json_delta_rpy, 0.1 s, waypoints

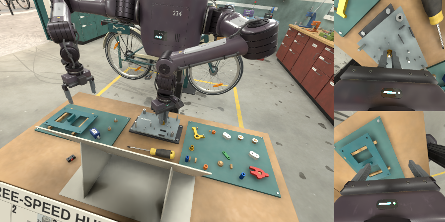R 350 -353 95, -1 0 -100, -94 34 1, 110. L 347 52 47, 0 0 -100, 76 -65 0, 13. Base. Camera 905 165 548, -78 -14 -61, -24 97 8

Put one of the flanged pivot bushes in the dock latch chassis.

{"right": {"position": {"x": -0.5, "y": 0.7, "z": -0.2}, "rotation": {"roll": 0.0, "pitch": 0.0, "yaw": -0.2}}, "left": {"position": {"x": 0.4, "y": 0.1, "z": -0.4}, "rotation": {"roll": 0.0, "pitch": 0.1, "yaw": 0.7}, "grip": 0.17}, "base": {"forward": -0.1, "left": -0.8, "turn_left": 0.0}}
